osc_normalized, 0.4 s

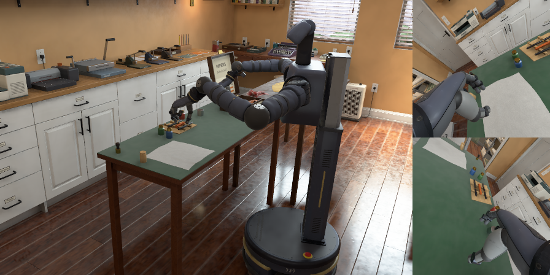R 484 -345 893, 0 0 -100, 76 65 0, 86, tips 15 -4 124, 24 97 125, 6 97 126, -10 40 66, -21 39 59. L 569 279 964, 7 -10 -99, -98 17 -9, 39, tips 14 -20 124, 24 -74 125, 6 -74 125, -10 -40 66, -21 -39 60. Base. Camera 140 1823 1510, 18 -91 -37, -98 -21 3

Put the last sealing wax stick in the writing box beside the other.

[0.312, 0.340, -0.025, -0.001, 0.005, 0.261, -0.96, -0.002, -0.022, 0.000, 0.001, 0.023, 0.000, 0.000, 0.019, 0.000, 0.000, 0.000, 0.000, 0.000, 0.000, 0.000, 0.000, 0.000, 0.000, 0.000, 0.000, 0.000, 0.18, 0.000, 0.000, 0.000, 0.000, 0.000, 0.000, 0.000, 0.000, 0.000, 0.000, 0.000, 0.000, 0.000, 0.000, 0.000, 0.000, 0.000, 0.000]
